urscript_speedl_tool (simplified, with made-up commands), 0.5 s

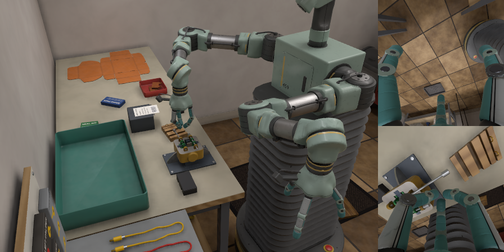R -59 788 1195, 0 100 -1, 67 1 74, 10, tips 0 -13 146, 11 6 146, -11 6 146. L 283 685 614, 0 100 0, -43 0 90, 142, tips 0 82 147, 71 -41 147, -71 -41 147. Base. Camera 903, -2 55 83, 100 4 0

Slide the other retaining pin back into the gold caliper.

right: speedl(in_tool([0.053, -0.013, 0.008, 0.00, 0.00, 0.00]), a=5)
right: rq_move(233)
right: set_thumb([0.000, 0.000, 0.000])
right: set_index([0.000, 0.000, 0.000])
right: set_middle([0.000, 0.000, 0.000])
left: speedl(in_tool([0.001, 0.000, 0.001, 0.00, 0.00, 0.00]), a=5)
left: rq_move(0)
left: set_thumb([0.000, 0.000, 0.000])
left: set_index([0.000, 0.000, 0.000])
left: set_middle([0.000, 0.000, 0.000])
set_base([0.000, -0.001, -0.001])
